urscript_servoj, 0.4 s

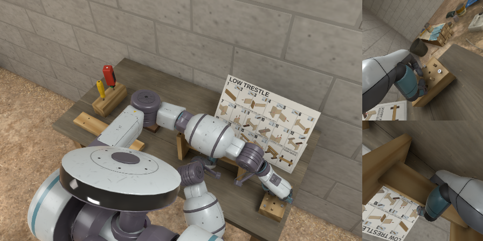R joints 41 10 -42 125 156 78 38, 676 19 98, 98 8 16, 16 2 -99, 25, tips 22 29 150, 30 81 151, 7 66 151. L joints 108 13 -96 103 64 -41 -2, 590 -292 48, 25 -11 -96, 10 99 -9, 3, tips 24 -42 133, 27 -75 135, 9 -54 93. Torso joints 407. Base. Camera -73 -300 1222, 53 36 -77, 51 -86 -4
servoj([0.7083, 0.1686, -0.7347, 2.1900, 2.7311, 1.3536, 0.6575]) # right
rq_move(202) # right
set_thumb([0.022, 0.029, 0.150]) # right
set_index([0.030, 0.081, 0.151]) # right
set_middle([0.007, 0.066, 0.151]) # right
servoj([1.8916, 0.2262, -1.6828, 1.7993, 1.1142, -0.7199, -0.0393]) # left
rq_move(249) # left
set_thumb([0.024, -0.042, 0.133]) # left
set_index([0.027, -0.075, 0.135]) # left
set_middle([0.009, -0.054, 0.093]) # left
set_torso([0.407])
set_base([0.000, 0.000, 0.0000])

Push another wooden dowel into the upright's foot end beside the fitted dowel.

servoj([0.7104, 0.1690, -0.7364, 2.1898, 2.7296, 1.3582, 0.6525]) # right
rq_move(234) # right
set_thumb([0.025, 0.071, 0.135]) # right
set_index([0.029, 0.065, 0.148]) # right
set_middle([0.007, 0.058, 0.148]) # right
servoj([1.8871, 0.2257, -1.6843, 1.7975, 1.1095, -0.7175, -0.0395]) # left
rq_move(248) # left
set_thumb([0.024, -0.041, 0.133]) # left
set_index([0.027, -0.075, 0.136]) # left
set_middle([0.009, -0.054, 0.094]) # left
